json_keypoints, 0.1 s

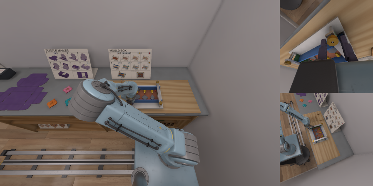R 383 246 92, 0 0 -100, 40 92 0, 33. Base. Head 0 54. Camera 13 184 741, 59 0 -81, 0 -100 0
{"arm": {"points": [383.5, 245.9, 211.8, 372.6, 221.4, 91.9, 393.8, 270.2, 91.8]}, "base": [0.0, 0.0, 0.000], "head": [-0.003, 0.942]}

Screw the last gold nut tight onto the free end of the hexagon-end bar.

{"arm": {"points": [386.5, 245.0, 211.8, 380.9, 218.8, 91.9, 391.5, 270.9, 91.8]}, "base": [0.0, 0.1, 0.000]}
